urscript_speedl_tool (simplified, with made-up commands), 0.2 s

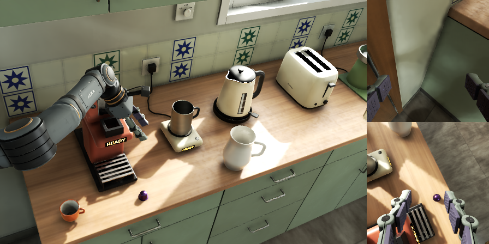R -28 854 843, 54 84 4, 3 2 -100, 52. L -787 1144 918, 45 54 71, 89 -21 -41, 106. Camera 1166, 8 69 72, 99 -12 0

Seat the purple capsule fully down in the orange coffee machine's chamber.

right: speedl(in_tool([-0.021, 0.022, 0.234, -0.13, -0.06, 0.20]), a=5)
right: rq_move(131)
left: speedl(in_tool([0.000, 0.000, 0.000, 0.00, 0.00, 0.00]), a=5)
left: rq_move(0)
